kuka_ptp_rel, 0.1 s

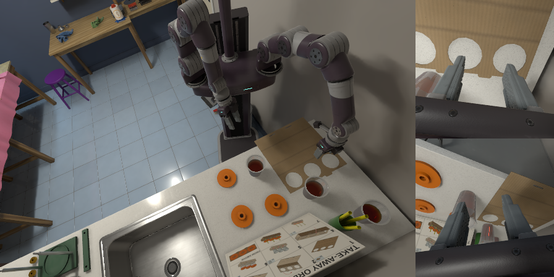R joints -35 2 38 132 1 -18 -21, 308 -14 186, 36 25 -90, -79 60 -15, 48. L joints 23 52 6 88 0 35 -4, 480 369 115, -2 -1 -100, -34 94 0, 55. Torso joints 878. Base. Camera 856 -17 998, -50 -14 -85, 3 98 -18

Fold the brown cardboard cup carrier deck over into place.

R: PTP_REL {A1 -0.42, A2 1.01, A3 2.98, A4 -0.69, A5 0.17, A6 -6.41, A7 -5.98}
R: GRIP(40.4)
L: PTP_REL {A1 0.28, A2 2.81, A3 -0.01, A4 -2.59, A5 -0.06, A6 -0.27, A7 1.33}
